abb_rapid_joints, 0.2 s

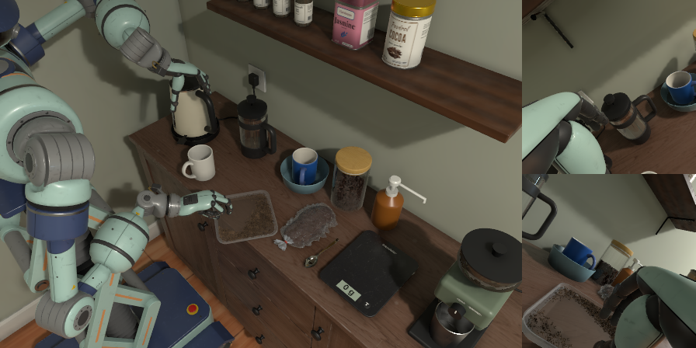R joints -28 12 -23 128 -64 -63 72, 376 -243 41, 47 -28 -84, 70 -46 55, 26, tips 15 26 125, 24 67 126, 6 67 125, -10 40 66. L joints 104 10 -91 115 66 -95 104, 448 -66 315, 0 0 -100, -100 0 0, 96, tips 15 12 123, 21 -106 124, 4 -106 125, -13 -107 122. Torso joints 459. Camera -34 -908 950, 46 54 -70, 73 -68 -4
T_ROB_R: MoveAbsJ [-28.1,12.3,-22.7,128.3,-64.0,-62.8,71.7], vmax, fine, tool0;
T_ROB_R: g_MoveTo 26.1;
T_ROB_R: Set_thumb [14.9,26.0,124.8];
T_ROB_R: Set_index [24.2,66.9,125.9];
T_ROB_R: Set_middle [6.3,67.4,125.3];
T_ROB_R: Set_ring [-10.2,40.0,66.0];
T_ROB_L: MoveAbsJ [103.9,10.5,-91.0,115.2,66.4,-95.1,103.9], vmax, fine, tool0;
T_ROB_L: g_MoveTo 96.0;
T_ROB_L: Set_thumb [15.0,12.0,123.1];
T_ROB_L: Set_index [21.1,-105.6,124.2];
T_ROB_L: Set_middle [4.0,-106.2,125.3];
T_ROB_L: Set_ring [-12.6,-106.9,121.5];
Set_torso [459.3];

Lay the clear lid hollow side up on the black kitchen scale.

T_ROB_R: MoveAbsJ [-28.3,12.2,-22.7,128.3,-64.2,-62.7,71.9], vmax, fine, tool0;
T_ROB_R: g_MoveTo 31.4;
T_ROB_R: Set_thumb [14.9,22.1,124.8];
T_ROB_R: Set_index [24.2,71.3,125.9];
T_ROB_R: Set_middle [6.3,71.3,125.3];
T_ROB_R: Set_ring [-10.2,39.8,66.1];
